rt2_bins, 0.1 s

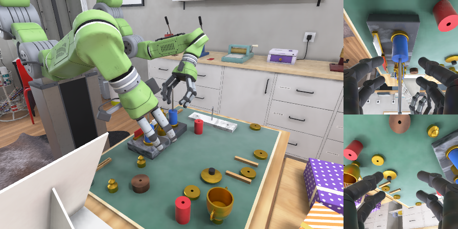R 556 -153 159, 23 36 -90, -84 54 0, 53, tips 19 -35 147, 18 35 147, -18 34 146, -18 -35 147. L 439 92 135, 2 -63 -78, 100 1 2, 55, tips 18 36 147, 18 -35 147, -18 -35 146, -18 35 146. Base. Camera 820 -488 424, -51 74 -45, 83 56 -1

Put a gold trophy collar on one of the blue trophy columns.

0 128 128 128 128 128 128 146 128 128 128 128 128 128 128 128 128 128 128 128 134 135 130 128 128 134 143 128 128 128 128 128 128 128 128 128 128 128 128 128 128 128
